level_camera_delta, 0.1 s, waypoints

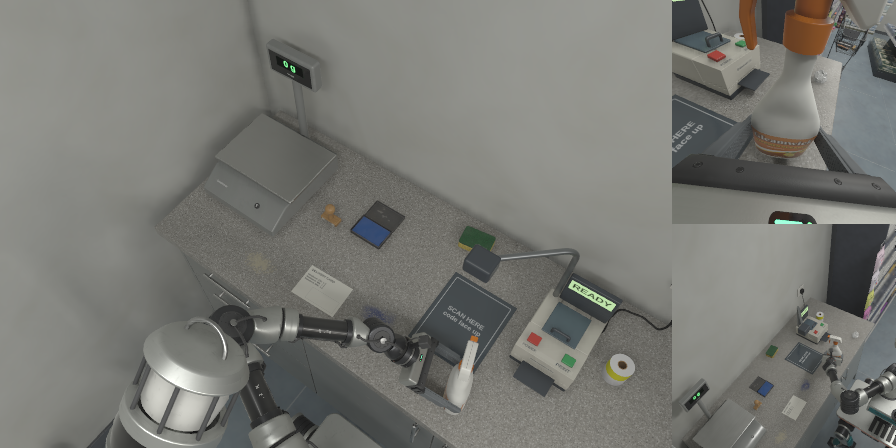R 225 1492 478, 75 60 -28, -35 0 -94, 103. Camera 1566, -5 84 55, 100 6 0

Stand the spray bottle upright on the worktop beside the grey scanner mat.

R500500500500499499525
